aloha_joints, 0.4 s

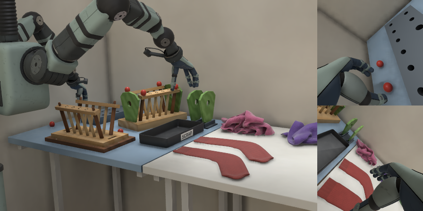R joints 164 50 12 111 39 -7 -42, 503 -357 252, -1 0 -100, 100 0 -1, 81, tips 13 -10 103, 18 89 104, 3 90 105, -11 90 102. L joints 123 21 -2 86 16 3 5, 592 403 84, -1 0 -100, -85 -52 1, 51, tips 12 -7 105, 20 -72 106, 6 -71 105, -8 -34 55. Torso joints 725. Base. Camera -658 -1449 531, 67 71 -21, 72 -70 -4
[2.142, 0.367, -0.030, 1.509, 0.272, 0.050, 0.083, 0.64, 0.012, -0.007, 0.105, 0.020, -0.072, 0.106, 0.006, -0.071, 0.105, -0.008, -0.034, 0.055, 2.861, 0.866, 0.212, 1.940, 0.672, -0.119, -0.731, 1.00, 0.013, -0.010, 0.103, 0.018, 0.089, 0.104, 0.003, 0.090, 0.105, -0.011, 0.090, 0.102, 0.725, 0.000, 0.000, 0.000]

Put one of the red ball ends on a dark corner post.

[2.041, 0.389, -0.026, 1.424, 0.243, 0.074, 0.087, 0.64, 0.012, -0.007, 0.105, 0.020, -0.072, 0.106, 0.006, -0.071, 0.105, -0.008, -0.034, 0.055, 2.863, 0.866, 0.212, 1.941, 0.673, -0.119, -0.730, 1.00, 0.013, -0.010, 0.103, 0.018, 0.089, 0.104, 0.003, 0.090, 0.105, -0.011, 0.090, 0.102, 0.725, 0.000, 0.000, 0.000]
